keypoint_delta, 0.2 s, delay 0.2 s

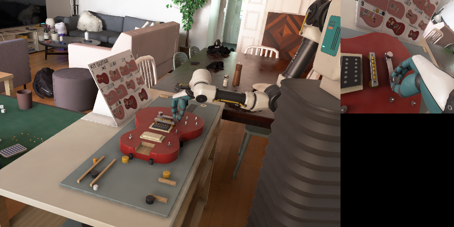R 80 525 1197, -1 100 -1, -57 0 82, 11, tips 15 33 124, 24 60 126, 5 59 125, -10 42 56, -22 42 51. Base. Camera 604, 3 40 92, 100 -9 0

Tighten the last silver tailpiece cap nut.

R499500499476500509525499496t501515495i499490497m500493497r500500500l500500500 B500500500
